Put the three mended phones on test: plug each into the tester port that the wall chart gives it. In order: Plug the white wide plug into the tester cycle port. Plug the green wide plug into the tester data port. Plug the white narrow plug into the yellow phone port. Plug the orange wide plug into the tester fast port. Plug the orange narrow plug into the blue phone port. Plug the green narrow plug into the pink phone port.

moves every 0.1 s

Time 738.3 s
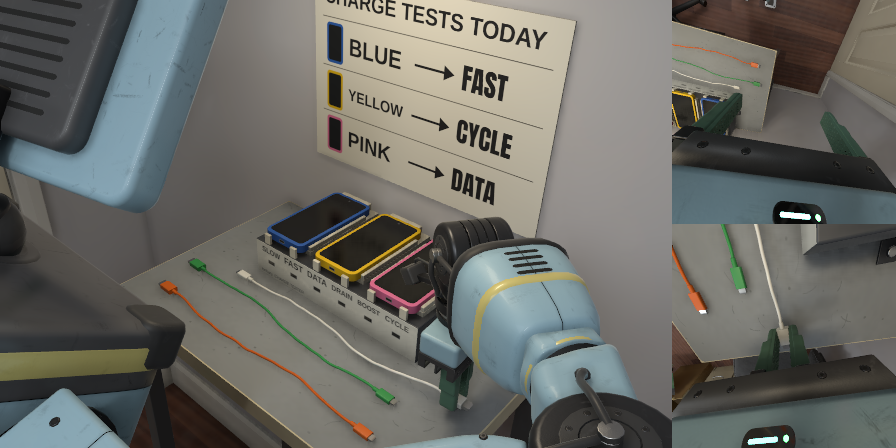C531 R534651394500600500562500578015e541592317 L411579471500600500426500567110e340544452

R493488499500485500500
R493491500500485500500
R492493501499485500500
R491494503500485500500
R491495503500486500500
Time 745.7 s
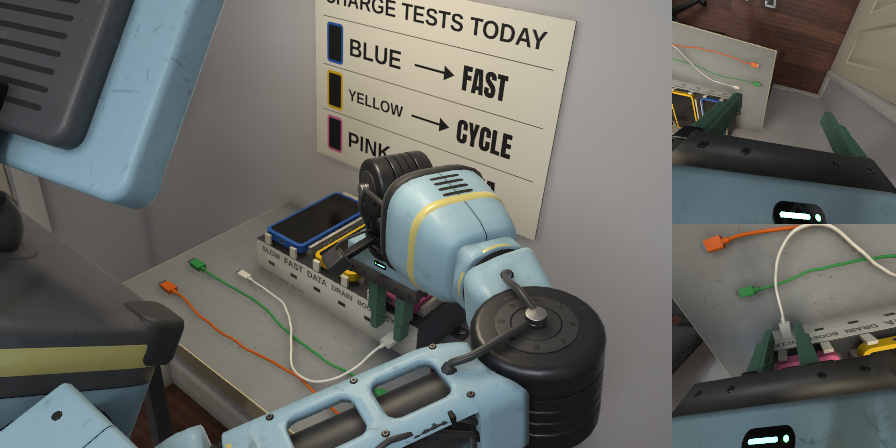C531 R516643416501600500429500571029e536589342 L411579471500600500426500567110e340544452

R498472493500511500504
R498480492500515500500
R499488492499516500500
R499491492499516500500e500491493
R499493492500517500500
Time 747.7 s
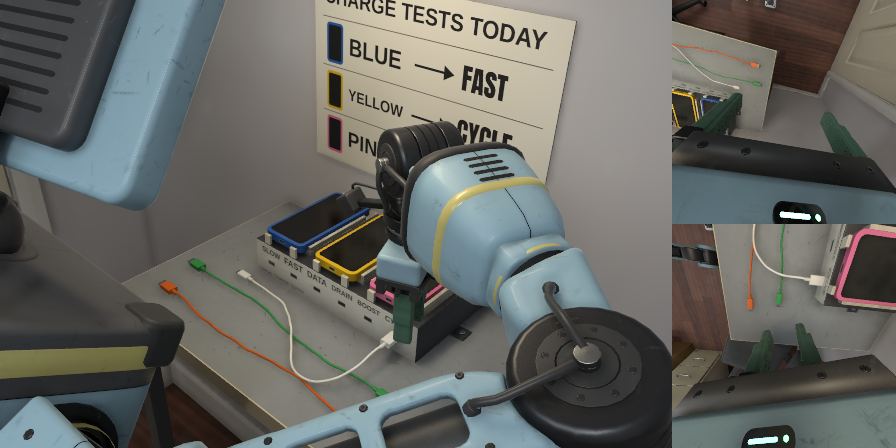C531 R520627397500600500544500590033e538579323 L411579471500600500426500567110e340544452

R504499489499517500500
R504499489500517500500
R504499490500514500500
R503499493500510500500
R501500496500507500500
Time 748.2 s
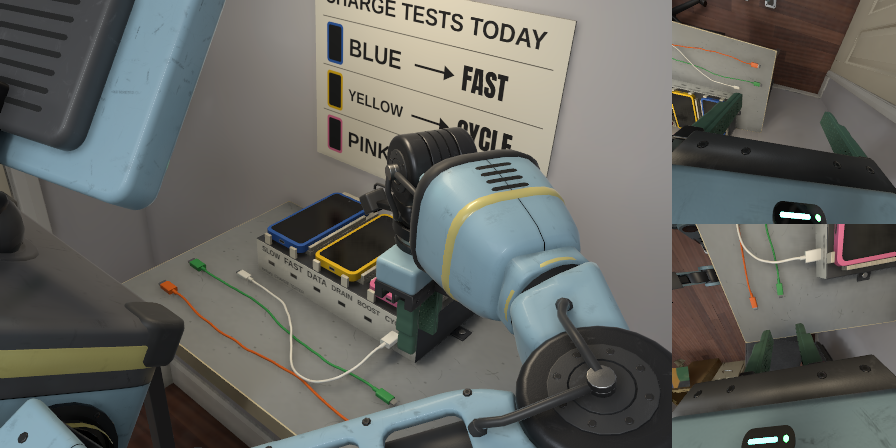C531 R521627392500600499565500576033e538578318 L411579471500600500426500567110e340544452

hold
hold
hold
hold
L499500501500498499500
L498500503500496498500
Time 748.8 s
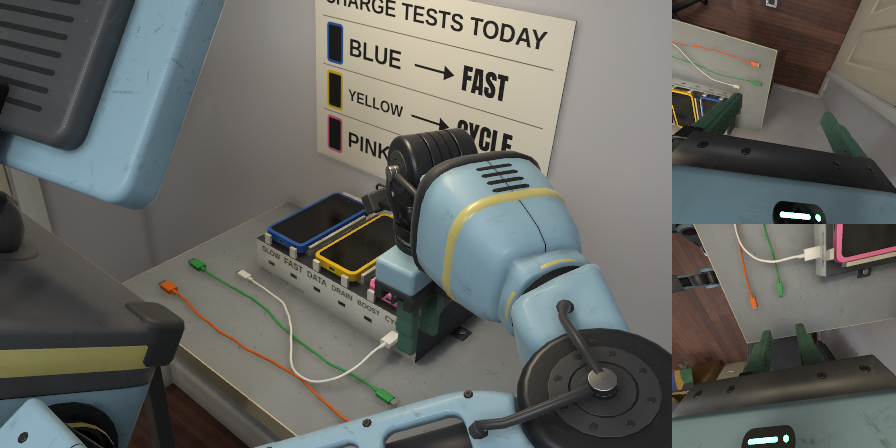C531 R521627392500600499566500575033e538578317 L411579472501600500425501566110e339544452

L496501504500493497500
L494502506500490496500
L492502508499488495500e487504496
L491502510499485494500
L490502511498483493500e481506496
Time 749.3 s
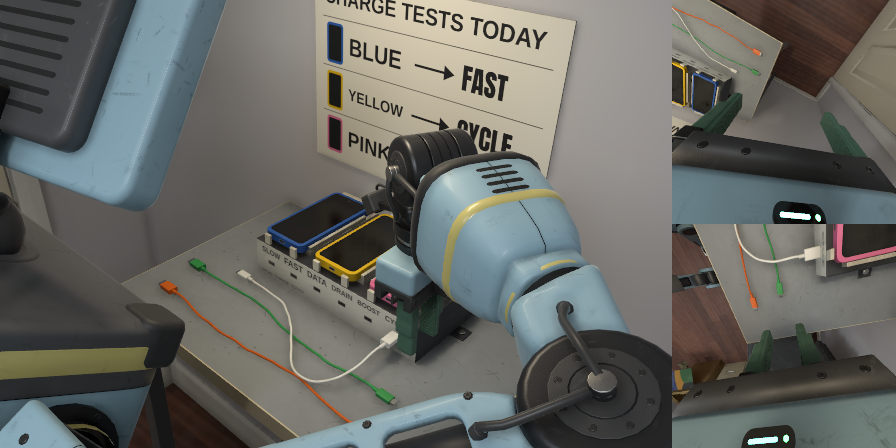C531 R521627392500600499566500575033e538579317 L407580476510599500412509547110e333546450

L489504512498481491500
L488506513497478490500e476512496
L487507513495476489500
L488507513493475488500e475516495
L489510514492474487500
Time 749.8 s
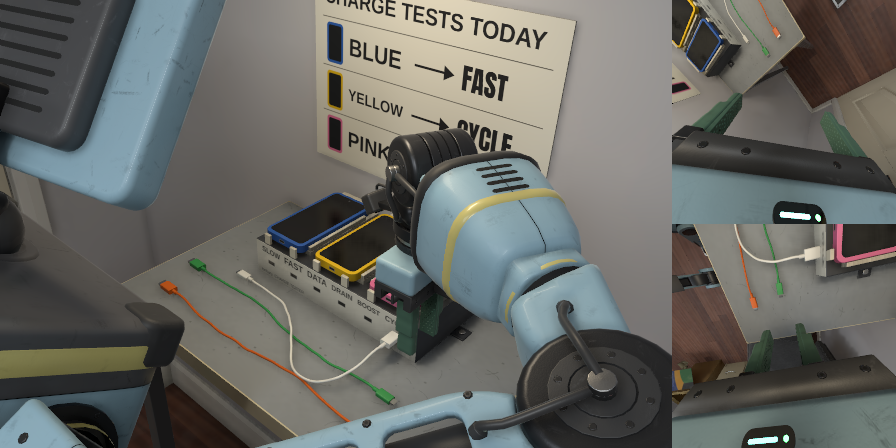C531 R521627392500600499566500575033e538578317 L401583483531595501405531504110e320553448

L491511514490473487500e475521497
L493513513488473486500e477523497
L496514512486473485500
L500515510483473484500e479531501
L504516509481473484500
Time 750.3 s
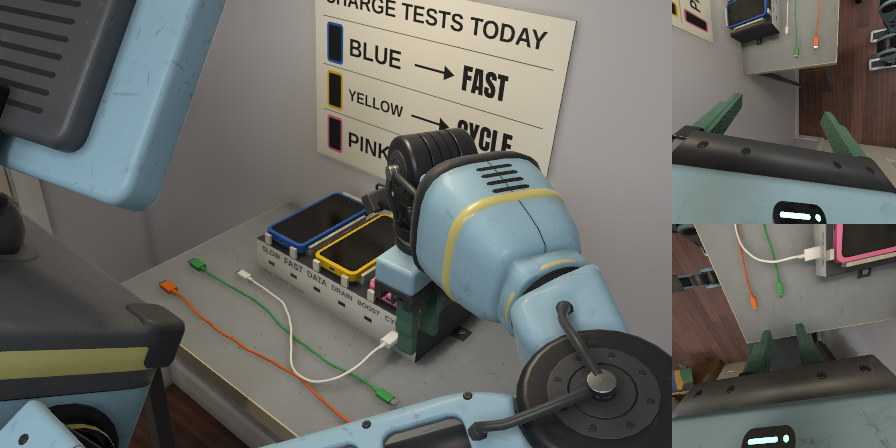C531 R521627392500600499566500575033e538579317 L398591489557582499430548448110e308568448

L509517507479475484500
L514516504477477484500e489536507
L519515501474479484500e493537510
L524514498473481485500e497536511
L528513495472484487500e502535513
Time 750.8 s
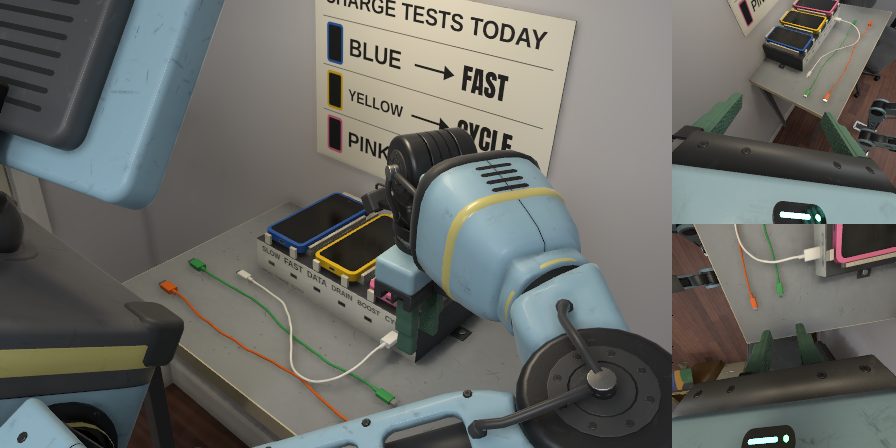C531 R521627392500600499566500575033e538578317 L408599490580560494472528408110e303587452

L530515492474489490500e508534516
Re499497499 L529519489478495494500
L527525486484501500500
Re499498500 L525530483490507505500e524530523
L524534482496511509500
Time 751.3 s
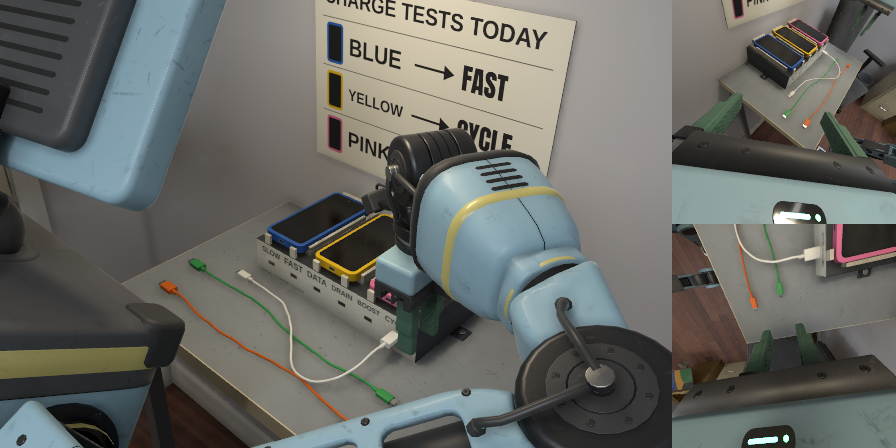C531 R521627392500600499566500575033e538578317 L422611484582553478475499403110e310604462

L527537477499515513500e537518527
L526536477502515515500e539511525
L521529480505514514500e537505520
L519526481506514514500e537501518
L517524483508513515500e538496517
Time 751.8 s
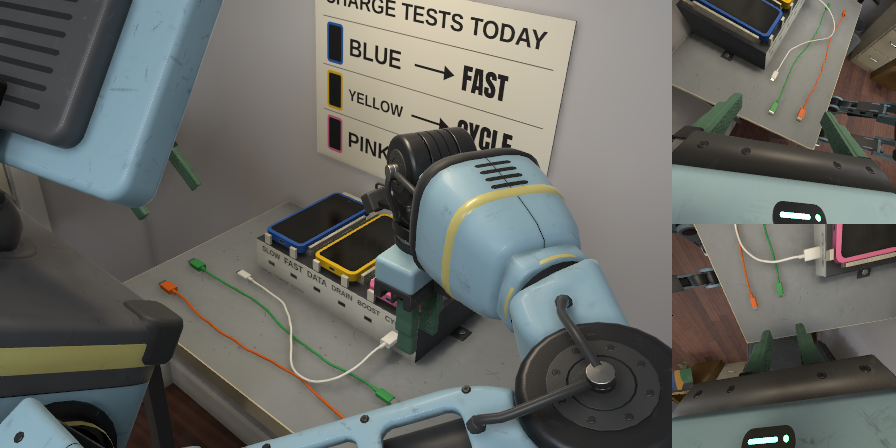C531 R521627392500600499566500575033e538577317 L436628472556574462450494414110e331609475

L515521486510511515500
L512516488511510515500e536490512
L509513491512510514500e534484509
L507511495513509514500e533483507
L506509497512507513500e530484505
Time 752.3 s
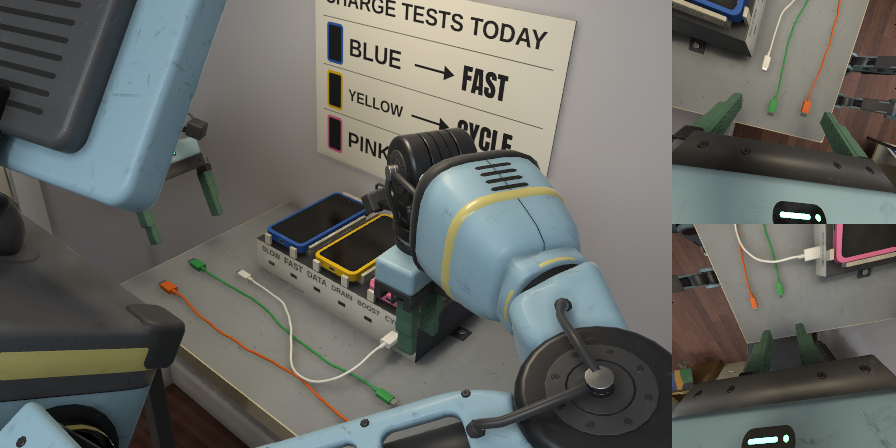C531 R521627392500600499566500575033e538578317 L441637468526593473436495423110e350603481

L504507500512506512500e527484503
L503504502512505511500e524483501
L502502503512504510500
L502501503511504508500e518484500
L501501504509503507500
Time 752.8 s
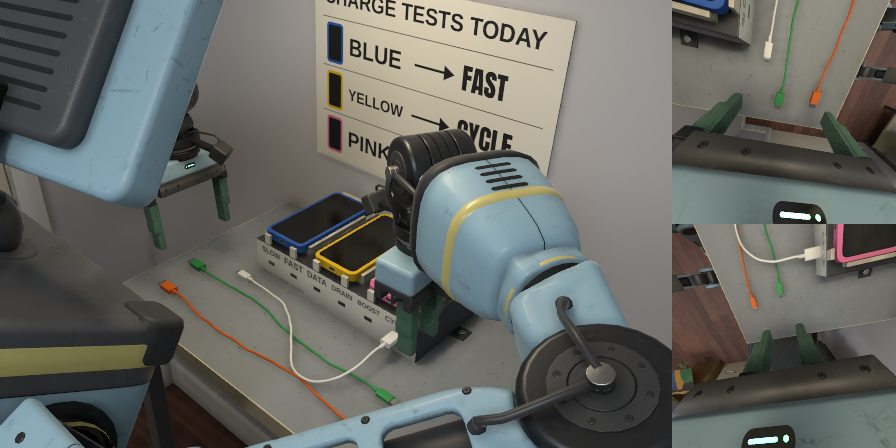C531 R521627392500600499566501575033e538577317 L443639469506599492430498428110e362595482

L500498504508502506500
Re500500500 L500498503506501504500e509490499
L500499502504501503500
hold
L500500501501500501500
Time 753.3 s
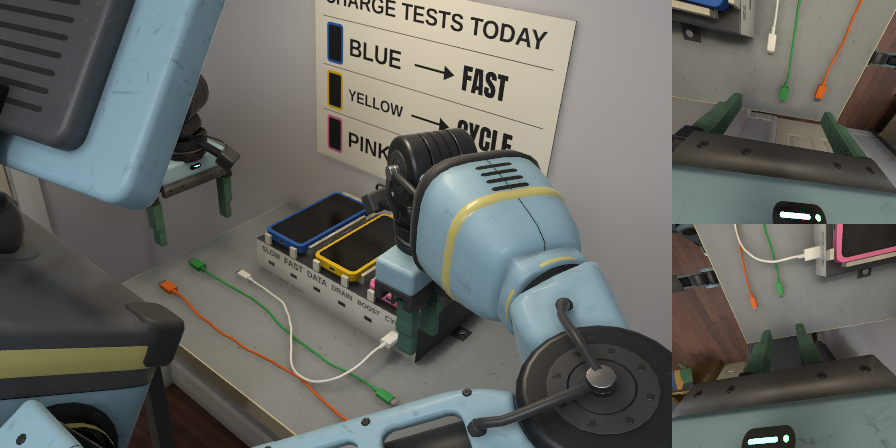C531 R521627392500600499566500575033e538578317 L443638470500600500429500429110e367591481

hold
L500500500
hold
L500501500500500500481
L500504500
L500508499500500500460
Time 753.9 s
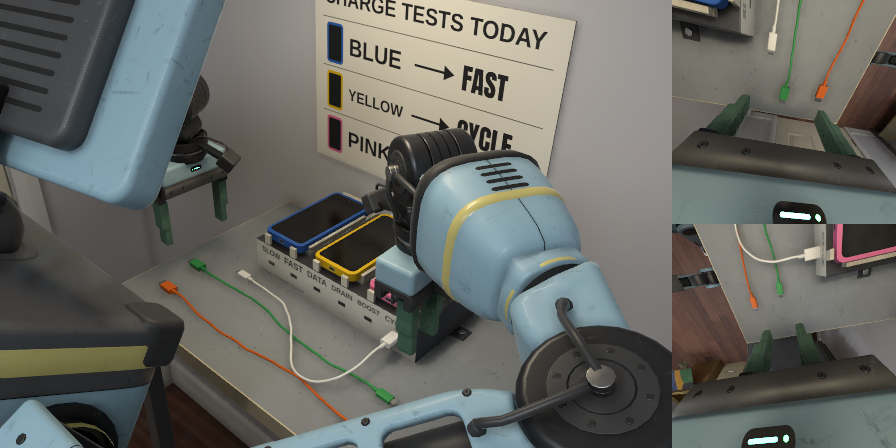C531 R521627392500600499566500575033e538578317 L443639470500600500429500429084e367591481

L500512499500500500471
L500515499500500499465
L500517500
L499518500500500500483
L499517500
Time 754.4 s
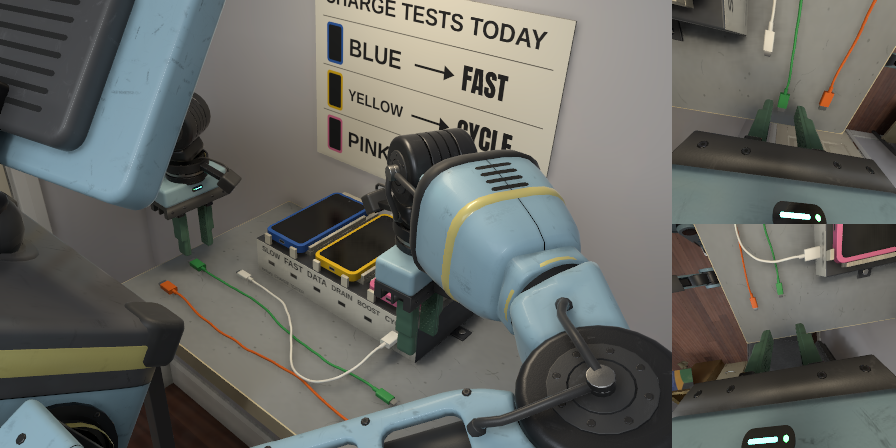C531 R521627392500600499566500575033e538578317 L443648470500600500429500429031e366595482

L500517499500501500496
L500517499
L500517500e500504500
L500514501
L500509501
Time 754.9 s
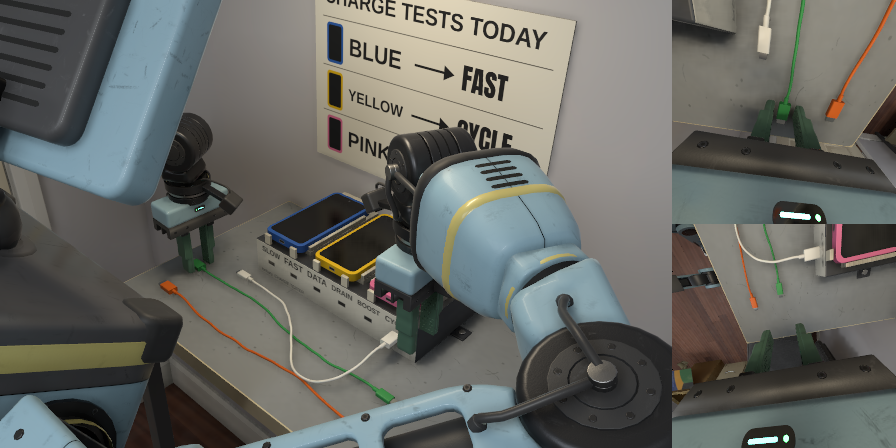C531 R521627392500600499566500575033e538577317 L443656470500600500429500430027e366598482

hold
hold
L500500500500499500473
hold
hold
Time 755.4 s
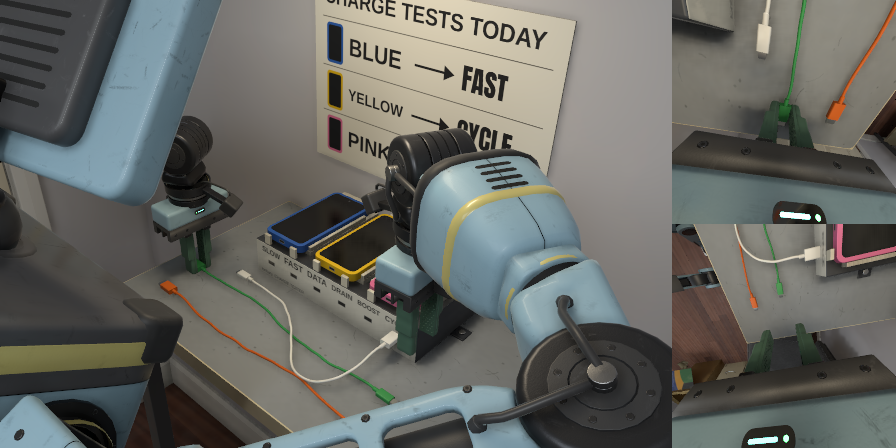C531 R521627392500600499566500575033e538577317 L442657470500600500429500429015e366599482

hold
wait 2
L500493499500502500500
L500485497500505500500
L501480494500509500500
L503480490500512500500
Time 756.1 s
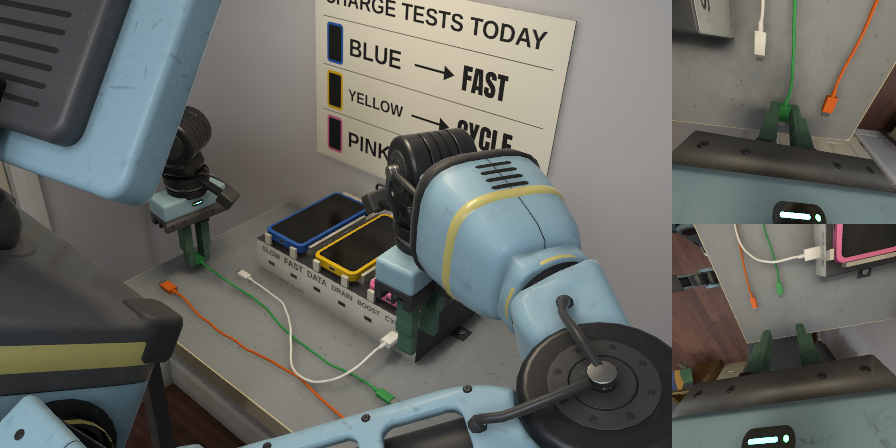C531 R521627392500600499566500575033e538577317 L442652469500600500426500433015e366597482

L505483486499514500500
L505488484499515500500
L507491482500515500500
L508493481500515500500
L508495481500515500500
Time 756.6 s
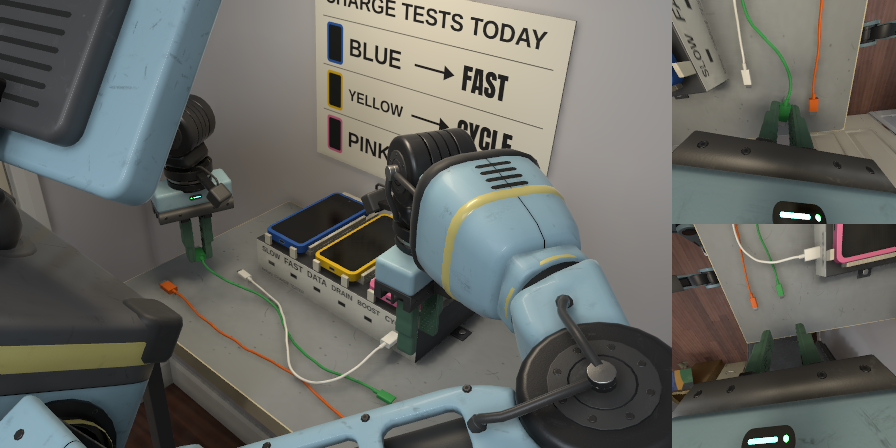C531 R521627392500600499566500575033e538577317 L446645460500600500409500458015e372594482

L508495481500514500500e514494498
L508496481500514500500
L507497481500515500500
L507498482500515500500
L508499483500515500500
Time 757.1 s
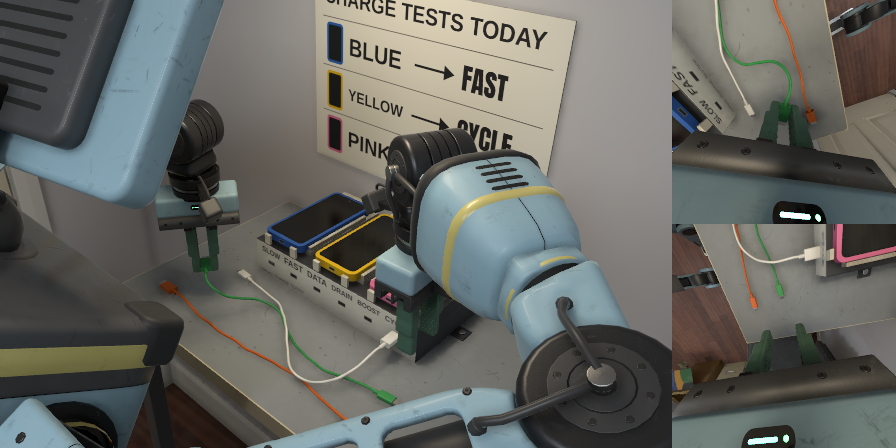C531 R521627392500600499566500575033e538577317 L450643450500600500402500482015e380593480

L509500484500515500500
L509501484500515500500
L510501485499514500500
L512501485499514500500
L514501485500515500500
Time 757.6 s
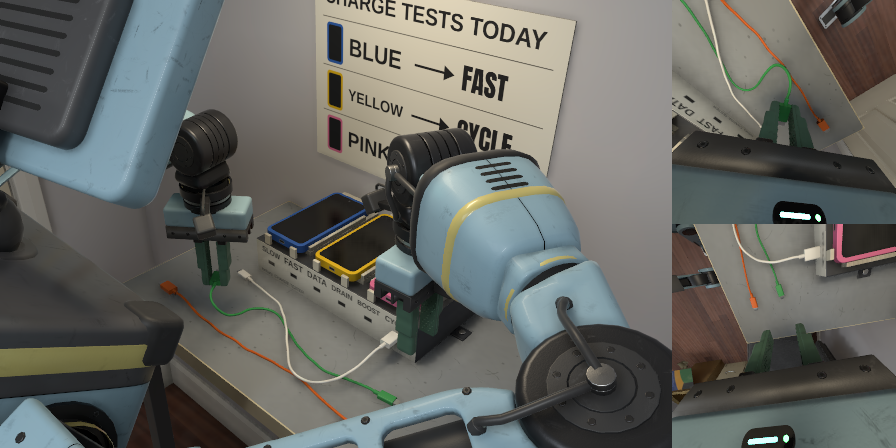C531 R521627392500600499566500575033e538577317 L455643442500600499401500510015e388593478

L515500486500515500500e519496493
L515500487500515500500
L515500488500515499500
L515501489500515499500
L516502491500514500500
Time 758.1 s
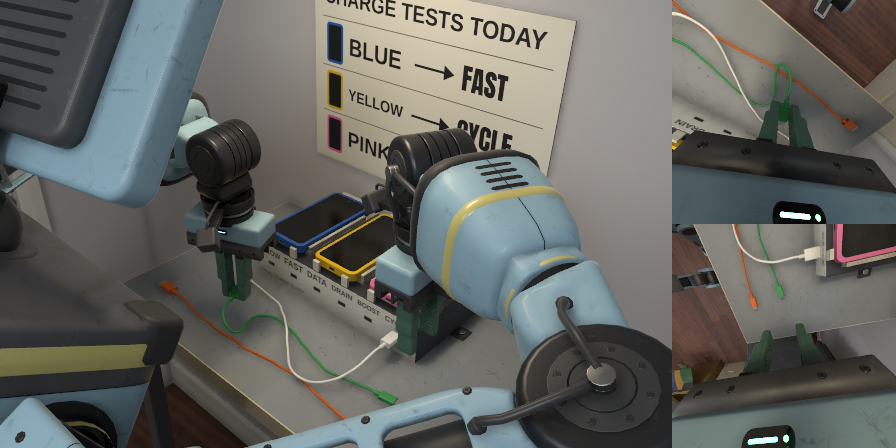C531 R521627392500600499566500575033e538577317 L464643434500600500409500541015e398593475

L519504494500514500500
L522505497500515500500
L526508500500514500500
L529511503500513499500
L529511510500510499500
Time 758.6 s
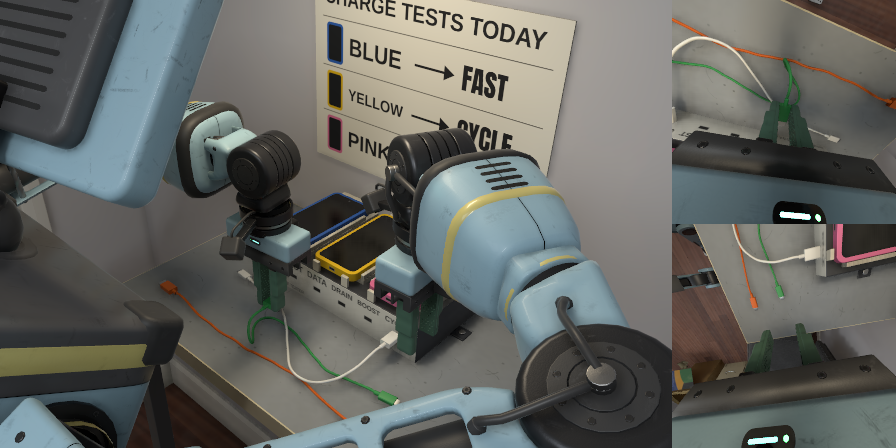C531 R521627392500600499566500575033e538577317 L477647433500600499423500563015e409596470

L527509515501507499500
L520506515501504500500e509501493
L513504512
L506502507
L501501502500500499500
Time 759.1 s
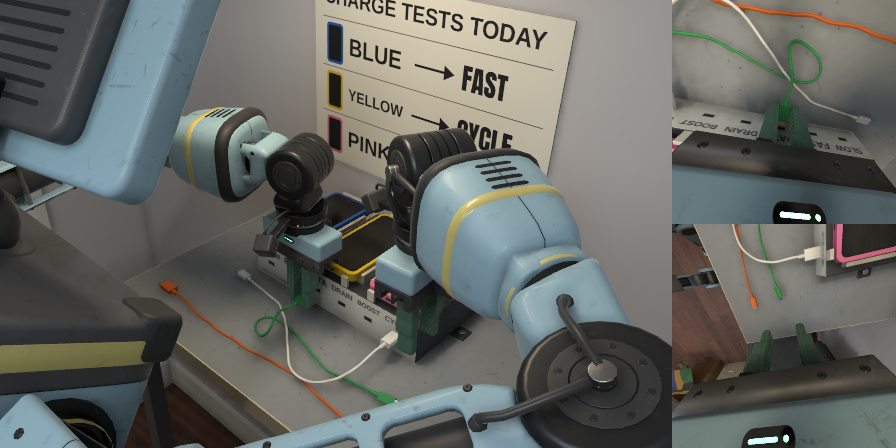C531 R521627392500600499566500575033e538577317 L486650440499600500427499569015e414597466

L500499501
L500499500500500500500
L500500500
hold
L500501501
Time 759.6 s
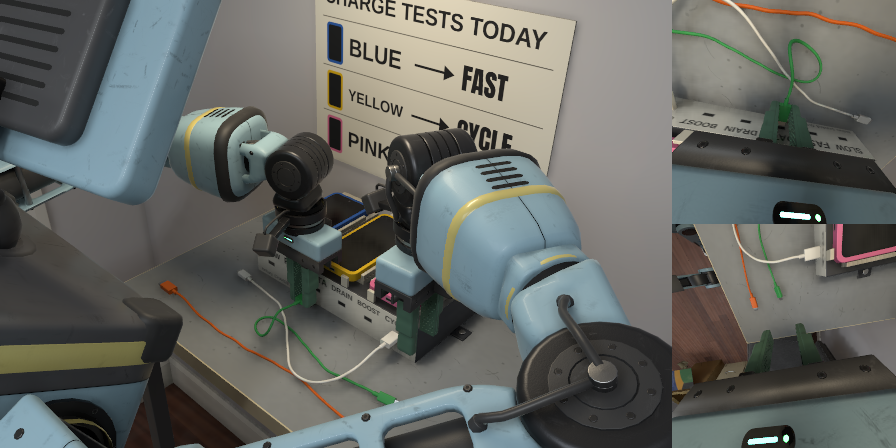C531 R521627392500600499566500575033e538577317 L486650440500600500427500569015e414597466

L501501502
L502501503
L502500502
L502500502
L502499502
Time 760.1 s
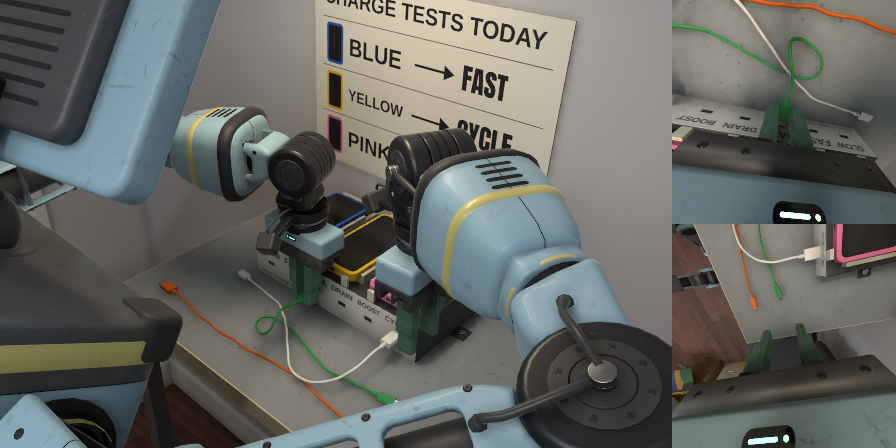C531 R521627392500600499566500575033e538577317 L487650441500600500427500569015e414598466

hold
L502500501
hold
L501500501
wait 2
L502500502
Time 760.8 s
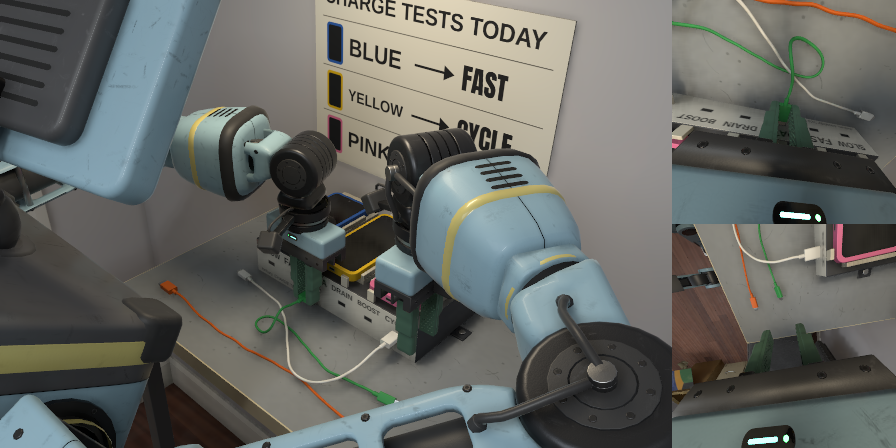C531 R521627392500600499566500575033e538577317 L487650442500600500427500569015e415598466

L503500504
R501500500 L504500504
L504500505
L505501505
L505501505
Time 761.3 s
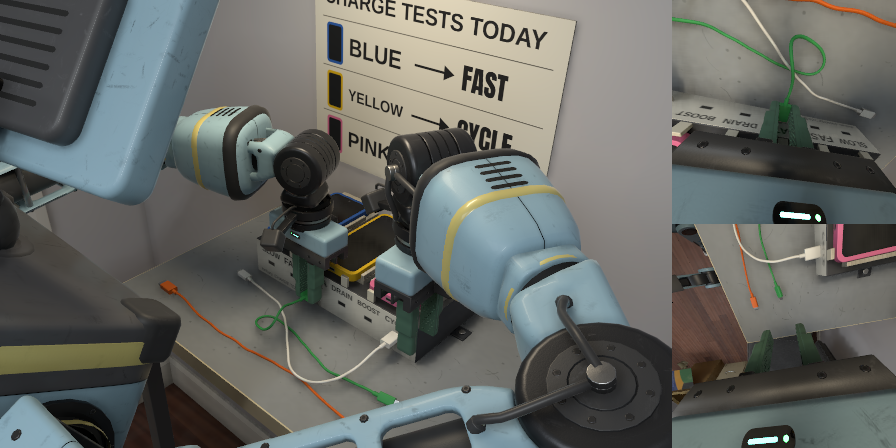C531 R521626392500600499566500575033e538577317 L488650443499600499427500569015e415598465

L505501505
L505501504
L504501504
hold
hold
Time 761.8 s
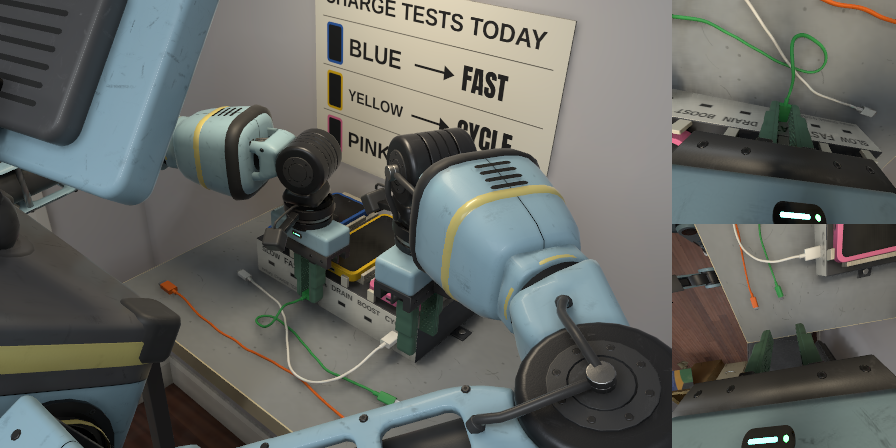C531 R521626392500600499566500575033e538577317 L489650443499600499427500569015e416598465

hold
L502501502
L501500501
L500500500
L499500499
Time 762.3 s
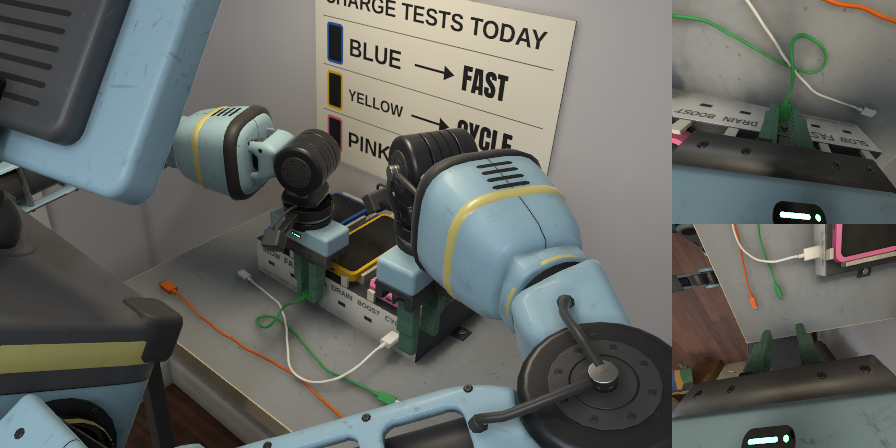C531 R522627392500600499566500575033e538577317 L489650443500600500427500569015e415598465

hold
hold
hold
hold
hold
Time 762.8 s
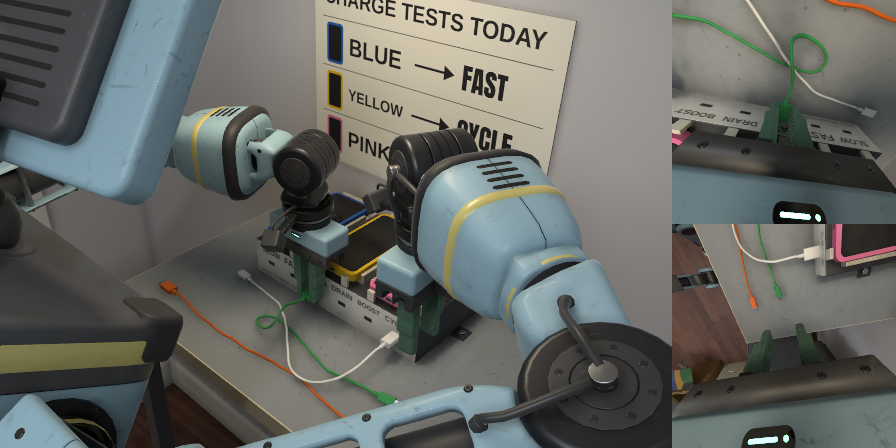C531 R522627392500600499566500575033e538577317 L489650443500600500427500569015e415598466

hold
L499500498500500500514
L499500498500500500511
L499500499
hold
